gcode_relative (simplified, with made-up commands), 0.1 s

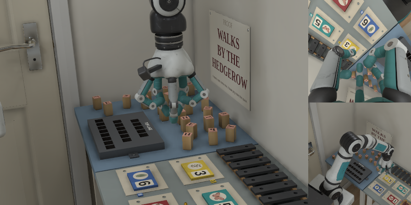R 521 -142 146, 0 0 -100, 35 94 -1, 27, tips 0 -28 147, 26 -9 108, 11 14 146, -10 14 146, -26 -8 108. Camera 107 -1126 559, 33 88 -34, 93 -37 -6

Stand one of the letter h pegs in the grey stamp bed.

G91 G1 X18.1 Y21.9 Z-7.3 A-0.1 B0.0 C-4.1 S27.0
